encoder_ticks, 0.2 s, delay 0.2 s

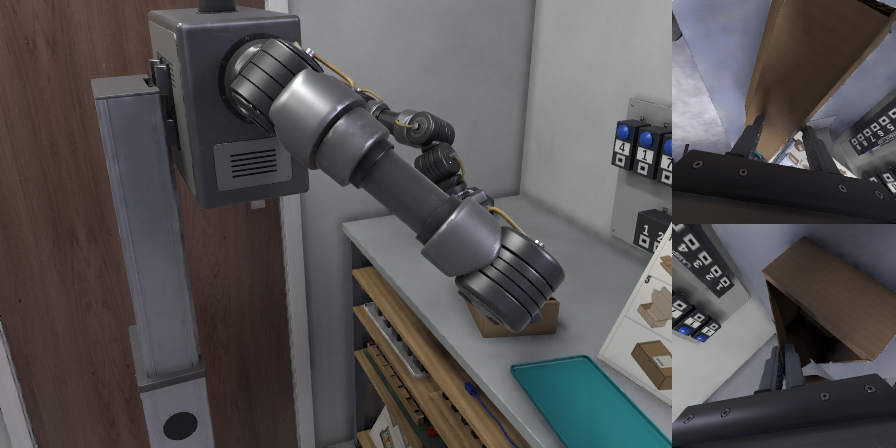R joints 44 45 -93 99 18 -14 -6, 562 -153 128, 70 61 -38, -55 12 -82, 6. L joints 62 9 -83 85 -51 -31 43, 542 -77 147, 29 -47 -83, 92 -10 38, 54. Torso joints 927. Base. Camera -162 -1043 707, 33 86 -39, 93 -37 -4
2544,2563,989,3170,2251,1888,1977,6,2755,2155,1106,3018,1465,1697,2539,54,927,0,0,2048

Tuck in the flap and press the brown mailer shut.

2545,2564,988,3171,2246,1897,1982,0,2751,2136,1098,2956,1501,1715,2491,47,927,0,0,2048
